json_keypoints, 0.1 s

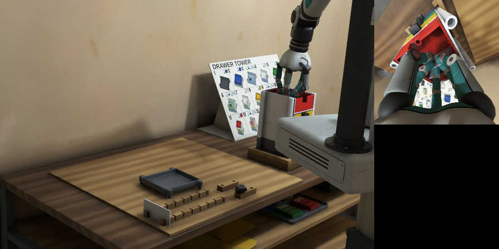R 659 -127 1027, 14 4 -99, 91 40 14, 14, tips 0 -21 146, 11 -4 146, 6 10 149, -8 10 149, -12 -4 147. Base. Camera -932 890 1447, 89 -37 -28, -37 -93 5
{"arm": {"points": [642.4, -131.4, 1146.0, 643.5, -133.5, 1024.7, 674.7, -119.7, 1029.7], "thumb": [0.0, -20.7, 146.3], "index": [10.5, -4.0, 146.2], "middle": [6.3, 10.4, 148.6], "ring": [-7.8, 10.2, 148.9], "little": [-11.5, -4.3, 146.5]}, "base": [0.0, 0.0, 0.000]}

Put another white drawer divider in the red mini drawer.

{"arm": {"points": [642.2, -131.4, 1145.1, 643.0, -133.6, 1023.9, 674.5, -119.7, 1028.8], "thumb": [0.0, -21.4, 146.3], "index": [11.5, -4.0, 146.1], "middle": [6.3, 11.5, 148.7], "ring": [-7.8, 11.3, 149.0], "little": [-12.5, -4.5, 146.5]}, "base": [-0.1, -0.2, 0.000]}
